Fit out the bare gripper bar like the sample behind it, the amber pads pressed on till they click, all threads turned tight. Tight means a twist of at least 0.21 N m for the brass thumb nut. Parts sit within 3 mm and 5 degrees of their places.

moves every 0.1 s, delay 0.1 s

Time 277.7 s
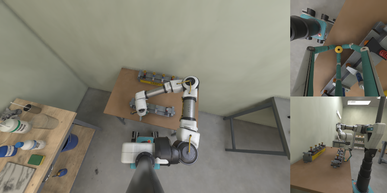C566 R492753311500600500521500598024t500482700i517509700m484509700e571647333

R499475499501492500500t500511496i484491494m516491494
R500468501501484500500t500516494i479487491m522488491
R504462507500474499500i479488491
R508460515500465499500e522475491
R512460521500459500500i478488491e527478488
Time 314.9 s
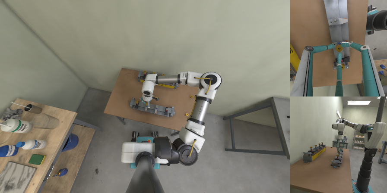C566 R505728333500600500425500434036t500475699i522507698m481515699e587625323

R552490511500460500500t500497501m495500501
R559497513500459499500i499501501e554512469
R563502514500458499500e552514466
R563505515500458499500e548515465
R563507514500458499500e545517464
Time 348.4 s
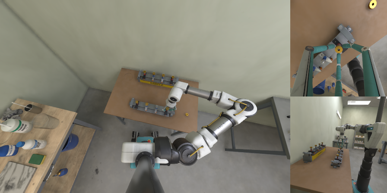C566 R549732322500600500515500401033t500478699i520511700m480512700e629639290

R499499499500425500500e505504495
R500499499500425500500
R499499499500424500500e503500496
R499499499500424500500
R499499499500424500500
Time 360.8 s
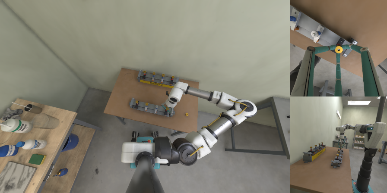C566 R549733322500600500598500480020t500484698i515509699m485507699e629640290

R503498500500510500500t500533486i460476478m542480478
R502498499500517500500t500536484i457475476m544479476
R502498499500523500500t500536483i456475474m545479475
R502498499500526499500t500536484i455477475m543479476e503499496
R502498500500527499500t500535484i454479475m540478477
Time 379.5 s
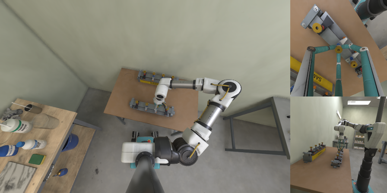C566 R526732327500600500400500498021t500483699i515508699m486508699e606624311

hold
hold
Ri476493491
R498498500501496500500t500508498i488496496m511493496
R498498500501490500500t500499500i500499500m500500501
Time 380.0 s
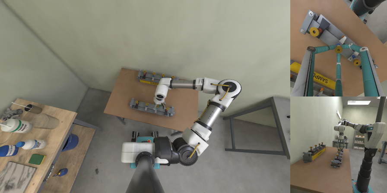C566 R526732328500600500400500508021t500483699i515508699m486508699e605624311

R498498500500475500500i501500500m499501500
R499498500500455500500t500499500i501501500m499501500e504505498
R499499500500438500500t500499499i501501499m499501499
R499499499500429500500t500498500i502501500m498502500
R499499498501425500500t500498500i503501500m497502500e505508498
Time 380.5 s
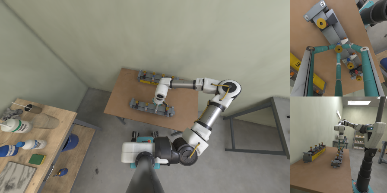C566 R526731328500600500406499465026t500481699i517510700m484509700e606625311

R499499498501424500500m498501500
R499499498501424500500m498501500
R499499498500425499500t500499500e505507499
R499499499500425500500
R499500499500424500500
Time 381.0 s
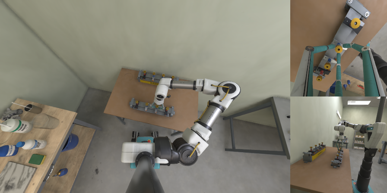C566 R526731328500600500488500401032t500478699i520511700m481511699e608628311

R499500499500424500500e506507498
R499499499501424500500
R499499499501425500500
R499499498500425500500e505506498
R500499499500424500500
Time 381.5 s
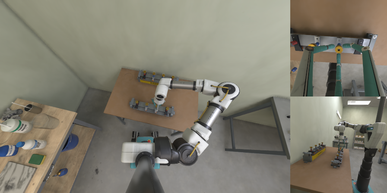C566 R526731327500600500584500445033t500478699i520511700m480511699e609631311

R499498499500424500500
R499499499500424500500e504505498
R499499499500425500500
R499499499501425500500
R499499499501424500500e505504497
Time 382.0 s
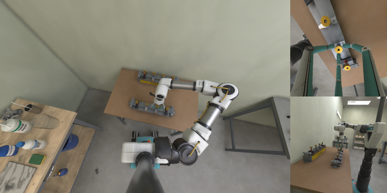C566 R526732327500600500587500550033t500478699i520511700m480511699e609633311

R499499499500424500500
R499499500500424500500
R499499500500425500500e503505498
R499499499500425500500
R499499499500424500500
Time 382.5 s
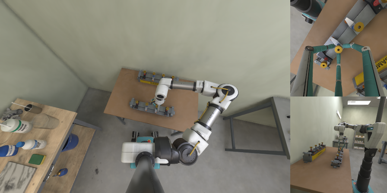C566 R526731327500600500495500600033t500478699i520511700m480511699e610635311

R498499499500424500500e502505499
R499499500500437500500
R499499499501461500500
hold
hold
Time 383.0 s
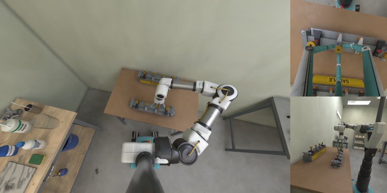C566 R526731328499600500415500553033t500478699i520511700m480511699e610637311

hold
hold
R499499499500508499500t500502500i497499500m502499500
R499499499500518499500t500504500i495498500m504497500
R499499499500538500500t500504500i495498500e501498498
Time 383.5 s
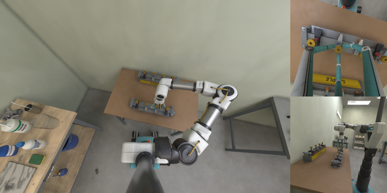C566 R526731328500600500414499551032t500478699i520511700m481511699e610637311

R499499499500556500500t500504500i495497500m504498500
R499499499500568500500t500499500i499500500m504498500
R499499499500573500500t500501500i496500499m502499499e501497498
R499499499500574500500t500507498i488496496m509493496
R499499498500575500500t500513496i483490494m515490494e503495497
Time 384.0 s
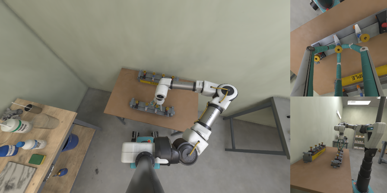C566 R526732328500600500473500596025t500480699i516509700m485510700e610636311

R499499498500575500500i485491494m514490494
R498499498500575500500e501495498
R498499498500575500500m513489495
R498498498500575500500
R498498498500575500500i485490494m514489494e500496498
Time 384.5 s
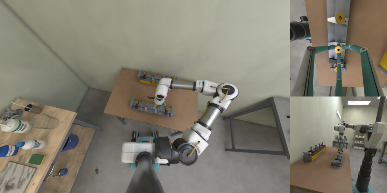C566 R526732327500600500573500568021t500482699i514509699m487510699e609633311

R498499499500576500500t500513496i483488493m516487493
R498499499500576500500t500515495i481487492m518486492
R498498499500575500500t500513496i483488493m516487493e500496498
R498498499500575500500t500514495i481487492m518486492
R498498499500575500500t500515495e501493497
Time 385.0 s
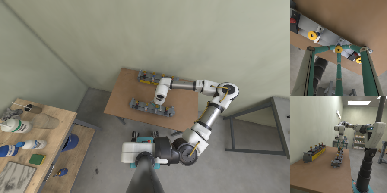C566 R526732327500600500594500466021t500483699i514509699m487510699e609632311

R498499500501575500500m518485492
R498499500500575500500i480487491
R498498500500575500500t500510497i486490495m512489495e499495498
R498498500500576500500t500512496i484489493m514488494
R498498500500576499500t500514496i482488493m516486493
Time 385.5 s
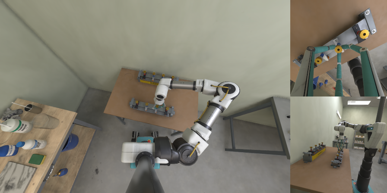C566 R526732327499600500513500401021t500482699i514509699m487510699e608629311

R499499500500576499500t500516495i480487491m518485492e498494499
R499499500500575500500
R499499500500575500500t500511497i486490495m511489495e501492497
R500498500500575500500t500512496i484489493m513488494
R500499500500571500500t500511496i486491494m511489495
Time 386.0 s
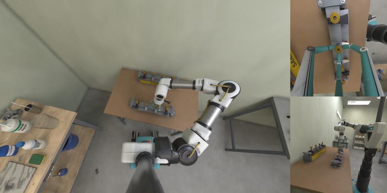C566 R526732328500600500418500443021t500482699i514508699m487510699e607626311

R499499500500551500500t500512496i485490494m512488494
R500499499500528500500t500514496i483489493m514487494
Rt500516495i481488492m516486493
Rt500511497i486491495m511489495
Rt500512497i485490494m512488495
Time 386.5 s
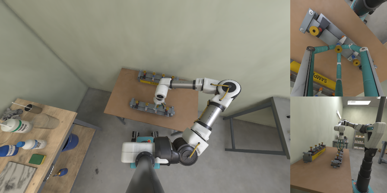C566 R526732328500600500400500507021t500482699i514508699m487509699e606625311

Rt500514496i483489493m514487494
R499498499500497500500t500507498i491494497m507493497
R499498499500491500500t500500499i500500501m501500500
R499499499500476500500t500499500i501500500m499500500e503501498
R499499499501455500500t500498500i502500500m499501500
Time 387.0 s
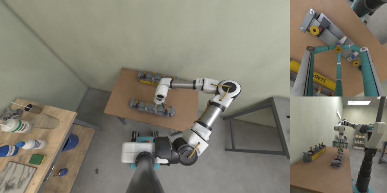C566 R526732328499600500400499501024t500481699i515510700m486510700e607625311

R499499499501438499500t500498500i502500499m499501499
R499499499500429499500t500497500i502500500m498502500e504507500
R499499499500426500500i501500499
R498499499500425500500t500501500
R499499498500424500500t500501500i502501500m498500500e504508499
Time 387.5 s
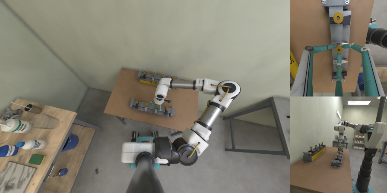C566 R526732328500600500438500421030t500478699i518511699m484512699e607627311

R498499498500424500500m498500500
R499499498500424500500t500499500m498500500e505505498
R499499499501425500500
R499499499501425500500t500499501m499500500
R499499499501424500500e504506498
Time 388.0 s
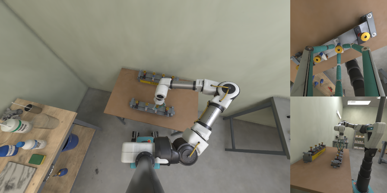C566 R526732327500600500542500409032t500478699i519511700m481512699e608630311

R499499499500424500500
R499499499500424500500
R499499498500425500500e504506498
R499499499500425500500
R499499499500424500500
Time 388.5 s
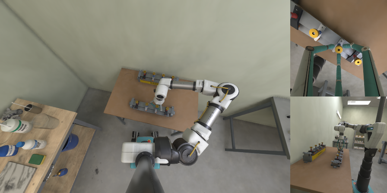C566 R526732327500600500600500497032t500478700i519511700m481512699e609632311

R499499499500424500500e504506498
R500499499500424500500
R499499499500424500500e504504498
R499499499500424500500
R499499500500425500500e504504498
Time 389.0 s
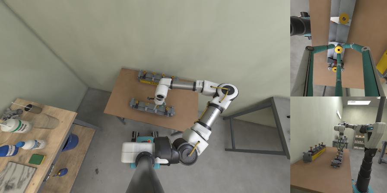C566 R526732327500600500547500588032t500478700i519511700m481512699e610634311

R499499500500425500500
R499499499501425500500e505504497
R499499499501424500500
R499499499500424500500e503503498
R499499499500437500500
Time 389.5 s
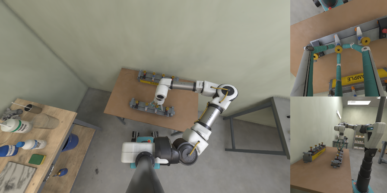C566 R526732328500600500443499582032t500478700i519511700m481512699e610636311

R499499499500461500500
hold
R499499499
hold
hold
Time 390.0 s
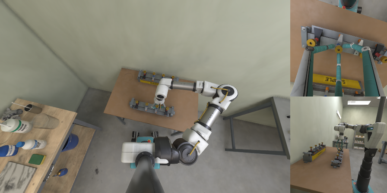C566 R526732328499600500413499549032t500478700i519511700m481512699e611637311

R499499499500508499500t500504500i497498500m502498500
R499499499500518499500t500506500i495497500m504497500
R499499499500538500500t500506500
R499499499500556500500t500506500i499500500m504497500e501499498
R499499499500568500500t500501499m500499500
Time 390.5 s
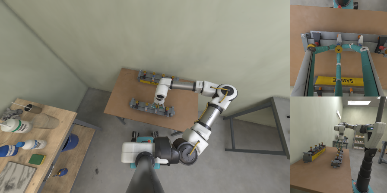C566 R527732328500600500429500570025t500482700i517509700m484510700e610637311

R498499499500573500500t500507497i491495497m508495497e501495498
R498499499500574500500t500513495i482490493m515492494
R498499499500575500500
R498499499500575500500t500515495i482490493m515492494e501497498
R498498499501576500500t500516494i480489492m518491493
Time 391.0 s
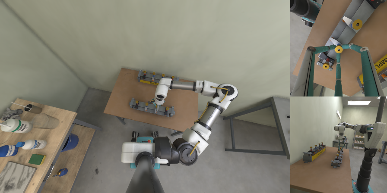C566 R526732327500600500527500596021t500483699i516509699m486508699e610635311

R498498499501575500500t500517494i479487491m520490492e502494497
R498498500500575500500
R499498500500575500500e502495497
R499498500500576500500
R499498500500576500500
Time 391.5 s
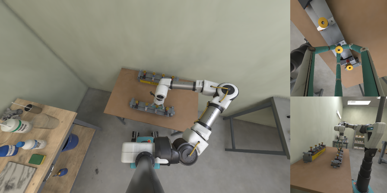C566 R526732327500600500598500521021t500484699i515509699m486508699e609633311

R499498500500576500500e502495497
R499498500500575500500
R499498499500575499500
R499498499500575499500e499494499
R499498499500576500500t500511497i485490494m514494495
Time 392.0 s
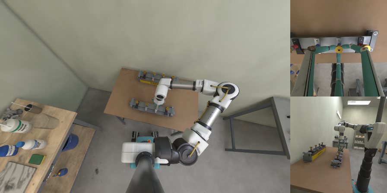C566 R526732327500600500563500422021t500484699i516509699m486508699e609631311

R499498499500576500500e502493497
R499498499500575500500
R500498499500575500500i484491494m513493495e500492497
R499499499500575500500
R499498498500575500500
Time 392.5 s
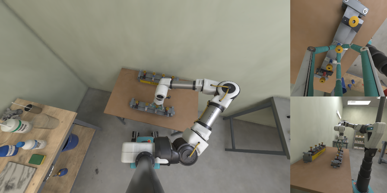C566 R526732328500600500459500409021t500484699i516509699m486508699e608628311

R499498498500575500500e500494498
R499498498500575500500t500513496i482490494m514493495
R499498498500572500500t500515495i481489492m516492494
R499499498500551500500t500516495i479488492m518491493e500496498
R498498499500528500500t500517494i478487491m520491492
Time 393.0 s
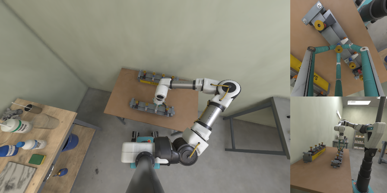C566 R526732328500600500400500492021t500483699i516509699m486508699e606626311

R498498499
hold
hold
hold
R498498498500494500500t500508498i489493496m510495497
R498498498500485500500t500500501i500500501m500500501
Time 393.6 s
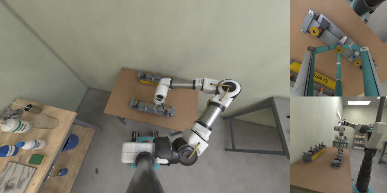C566 R526732328500600500400500508021t500484699i516509699m486508699e605624311

R498498498500465500500t500499500i501500500m499501500
R498499499500445500500t500499500i502500500e504508499
R498499499500432500500t500499499i502501499m500502499
R498499499500426500500t500498499i503501499m499502499
R499499499500425500500t500498499i502501500e506508498
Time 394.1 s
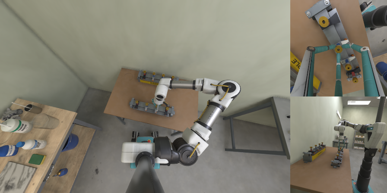C566 R526732327500600500411500455026t500481700i518510700m484509699e606626311

R499499499500424500500
R499499499500424500500t500499500m499501500
R498499499500424500500t500499501m499501501e504507499
R499499499501425500500t500499501m498501501
R499499499501425500500
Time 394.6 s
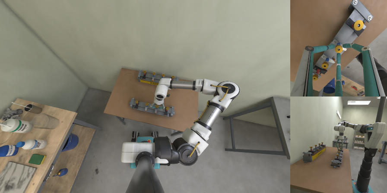C566 R526732327500600499500499400031t500478699i520511700m482511699e608630311

R499499498501424500500e506505497
R500499498500424500500
R499499499500424500500
R499499499500425500500e504506498
R499499499500425500500
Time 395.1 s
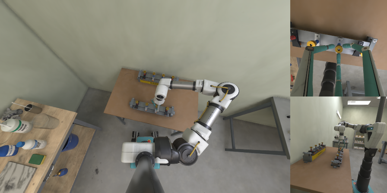C566 R526732327500600500589500455033t500478700i520511700m480511699e609632311

R500499499500425500500
R500499499500424500500e505505497
R500499499500424500500
R499499499501424500500
R498499499500424500500e505504498
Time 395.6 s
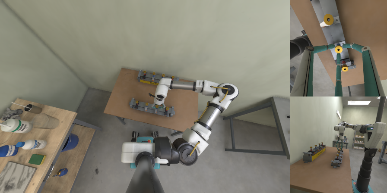C566 R526732327500600500581500559033t500478700i520511700m480511699e609634311

R499499499500424500500
R499499500500424500500
R499499500500425500500e504504498
R499499500500425500500
R499499499501425500500
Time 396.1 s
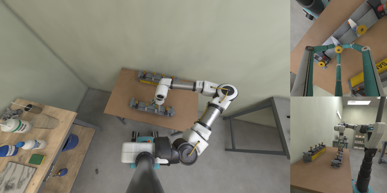C566 R526732327500600500483500599033t500478700i520511700m480511699e610636311

R498499499501428500500e503504498
R499499499500448500500
hold
hold
hold
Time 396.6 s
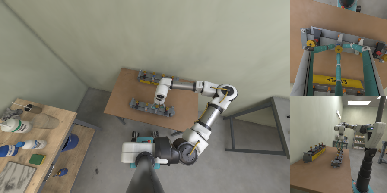C566 R526732328499600500414500551033t500478700i520511700m480511699e610637311

hold
hold
Rt500505500i495498500m504498500
hold
Rt500505500i495498500m504498500
Rt500506498i493496498m506496498
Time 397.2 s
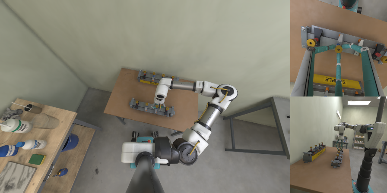C566 R526732328500600500413500549025t500481700i517510700m484510699e610637311

Rt500515494i481489492m518490493
Rt500522491i472483487m527484488
R498499499500513500500t500522492
R499499499500536500500i473483487m525484488
R499499499500558500500t500522492i473483487e500497498
R499498499500570499500
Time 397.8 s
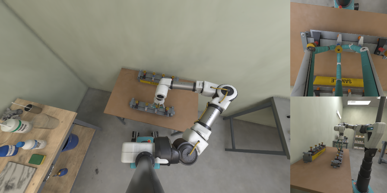C566 R526732328499600500426500568020t500484699i515509699m487509698e610637311

R498498498500575499500
R498498499500576500500e501498498
R498498499501576500500
R498498499501576500500e503494497
R498499499500576500500
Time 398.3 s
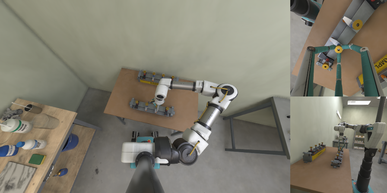C566 R526732327500600500525500597020t500484698i514509699m487509699e610635311

R498498499500576500500t500523491i471481486m526481487
R498498499500576500500t500526489i468479483m530479484e501497498
R498498499500576500500t500530487i464477480m534477481
R498498499500576500500t500531486i462475478m536476479e502494497
R498498499500576500500t500524491i470479485m528480486
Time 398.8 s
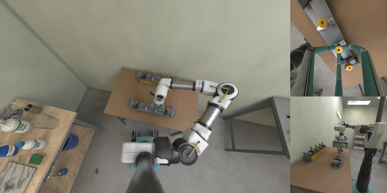C566 R526732327500600500598500521020t500484698i514509699m487509698e609633311

R499498499500576500500t500523491i471480485m527480486
R499498499500577500500t500526490i468478483m530478484e501494497
R500498498500577500500t500524491i469479484m528479485
R500498497500576500500i470479485
R500498496500576500500e502494496
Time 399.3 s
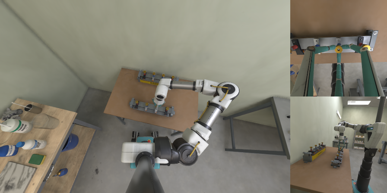C566 R526732327500600500562500421020t500484698i514509699m487509698e608631311

R499498496500576500500
R498498496500576499500t500528489i467480483m529479484
R497498497500576499500t500533486i462479479m533476481
R497498497500568500500t500537484i456477476m536473478e497496500
R498498497500553500500t500539482i453477473m538471476
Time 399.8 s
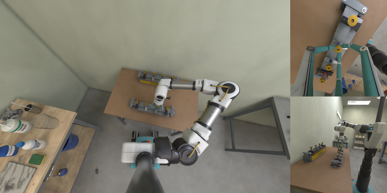C566 R526732327500600501458500409020t500482698i516505699m489509698e608629311

R498498497499539500500t500538483m535470476
R499498496499531500500i451481473m532468477
R499498496499528500500t500537484i451483474m528467479e501497498
R499498496500527500500i450485474m526466479
R499498496500523500500
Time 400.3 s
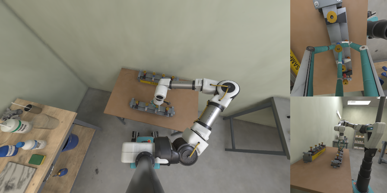C566 R525732327500600501417500444020t500482698i518502698m493511697e606627311

Rt501536485i450486475m525465480
R498498495499507500500
Rt501536485i450487475m524463480
Rt501536485i450488475m523462480
Rt501536485i450489475m522461480
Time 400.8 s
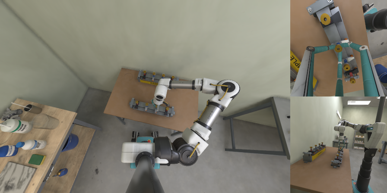C566 R525732327500600501409500458020t500482699i518502698m493510697e606626311

R499498495t501527489i464486483m522473485
R500497497t500510497i486497496m507490496
R502497498t500499500i501500500m500501500
R502496498i501501500m499501500
R501495498t500499500i501501500m499500500
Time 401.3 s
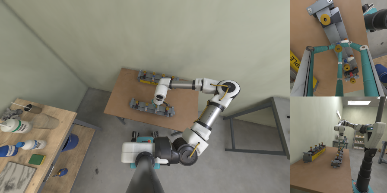C566 R526732327500600500409500459024t500480699i520503699m491513698e606626311

R500489499t500498500i502501500m499499499
R500481500t500495500i505504500m494500500
R500469504t500488500i508510500m484503500
R501459509t500485500i510512500m480506501
R502449518t500491501i507510501e507482486
